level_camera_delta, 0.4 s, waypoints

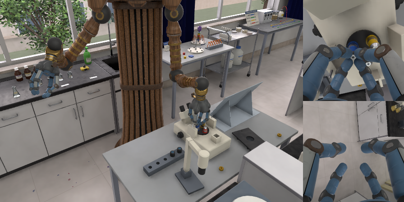R -594 605 1086, -18 71 -68, -98 -10 16, 50, tips 0 -35 179, 35 0 179, 0 35 179, -35 0 179. L 287 919 1232, 0 100 0, 51 0 86, 12, tips 0 16 177, 16 -1 176, -1 -16 176, -15 0 177. Base. Camera 1073, -1 52 85, 100 2 0

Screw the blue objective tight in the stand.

R500500500500500500499t500500500i500500500m500500500r500500501 L499502501501590500496t500498499i498502499m501502499r503499499 B500500500
